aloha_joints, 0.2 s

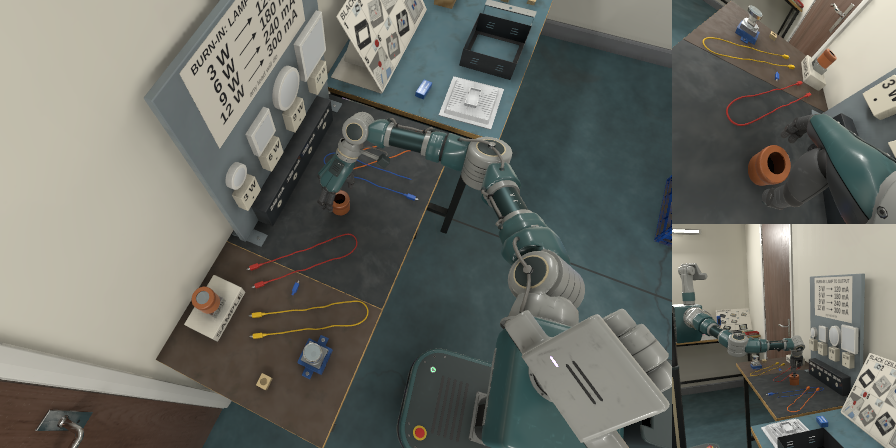R joints 44 63 -43 66 106 -74 -74, 538 -408 69, 0 1 -100, 45 89 1, 79, tips 15 0 124, 24 94 125, 6 94 125, -10 40 66, -21 39 59. Torso joints 702. Base. Camera 299 145 1185, 18 -38 -91, -95 -29 -7
[0.767, 1.098, -0.742, 1.152, 1.858, -1.292, -1.297, 0.82, 0.015, 0.000, 0.124, 0.024, 0.094, 0.125, 0.006, 0.094, 0.125, -0.010, 0.040, 0.066, -0.021, 0.039, 0.059, 0.702, 0.000, 0.000, 0.000]

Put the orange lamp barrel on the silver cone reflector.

[0.750, 1.078, -0.743, 1.129, 1.853, -1.275, -1.319, 0.72, 0.015, 0.006, 0.124, 0.024, 0.088, 0.125, 0.006, 0.089, 0.125, -0.010, 0.040, 0.065, -0.021, 0.039, 0.059, 0.702, 0.000, 0.000, 0.000]
